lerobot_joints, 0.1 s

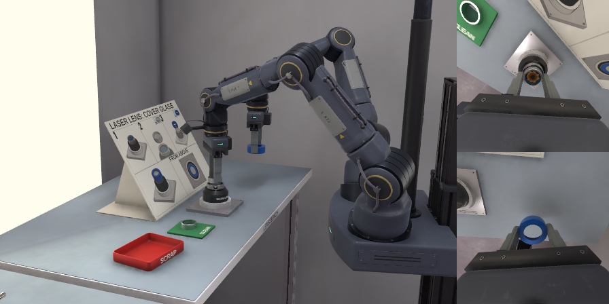R joints 34 20 52 106 -37 72 -142, 409 -210 134, 0 0 -100, -9 -100 0, 56. L joints -26 46 2 76 -21 69 60, 511 2 97, 0 0 -100, 39 -92 0, 40. Torso joints 477. Base. Camera 288 1562 569, 11 -96 -25, -99 -12 1
{"right_j1.pos": 33.6, "right_j2.pos": 20.2, "right_j3.pos": 52.2, "right_j4.pos": 106.2, "right_j5.pos": -36.9, "right_j6.pos": 72.1, "right_j7.pos": -141.9, "right_grip.pos": 51, "left_j1.pos": -26.4, "left_j2.pos": 46.3, "left_j3.pos": 2.2, "left_j4.pos": 76.1, "left_j5.pos": -20.6, "left_j6.pos": 68.8, "left_j7.pos": 60.2, "left_grip.pos": 37, "t1.pos": 477.2, "forward.pos": 0.0, "left.pos": 0.0, "turn_left.pos": 0.0}

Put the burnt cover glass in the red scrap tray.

{"right_j1.pos": 33.5, "right_j2.pos": 20.2, "right_j3.pos": 52.2, "right_j4.pos": 106.2, "right_j5.pos": -36.9, "right_j6.pos": 72.1, "right_j7.pos": -141.8, "right_grip.pos": 42, "left_j1.pos": -23.9, "left_j2.pos": 43.5, "left_j3.pos": 1.9, "left_j4.pos": 75.3, "left_j5.pos": -20.4, "left_j6.pos": 71.5, "left_j7.pos": 56.6, "left_grip.pos": 32, "t1.pos": 477.2, "forward.pos": 0.0, "left.pos": 0.0, "turn_left.pos": 0.0}
